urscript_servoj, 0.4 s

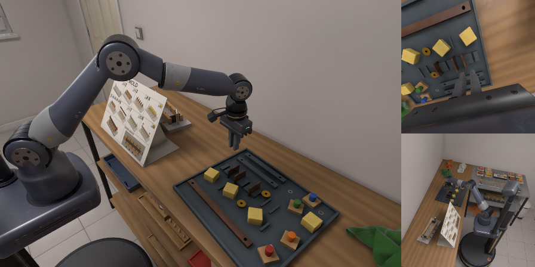R joints 30 56 48 1 75 -23, 590 -302 148, 3 0 -100, 12 99 0, 12. Torso joints 575. Base. Camera 69 -709 649, 55 61 -57, 74 -67 0
servoj([0.5233, 0.9711, 0.8383, 0.0147, 1.3035, -0.4072])
rq_move(227)
set_torso([0.575])
set_base([0.000, 0.000, 0.0000])

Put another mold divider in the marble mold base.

servoj([0.6751, 1.1776, 0.5802, 0.0211, 1.3504, -0.5683])
set_base([0.000, 0.000, -0.0001])
